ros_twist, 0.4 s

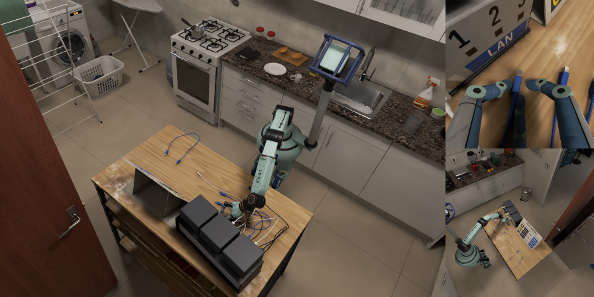R 678 104 21, 32 -53 -78, -94 -24 -22, 25, tips 0 -23 147, 20 11 146, -14 8 145. Base. Camera 1480 641 1574, -56 -41 -72, -64 77 6

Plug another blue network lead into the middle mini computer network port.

twist: {linear: {x: 0.001, y: -0.001, z: -0.005}, angular: {x: 0.00, y: 0.00, z: 0.00}}
gripper: {position: 0.018}
thumb: {thumb_x: 0.000, thumb_y: 0.015, thumb_z: 0.000}
index: {index_x: -0.012, index_y: -0.006, index_z: 0.002}
middle: {middle_x: 0.044, middle_y: -0.025, middle_z: -0.007}
cmd_vel: {linear: {x: 0.000, y: 0.000}, angular: {z: 0.000}}
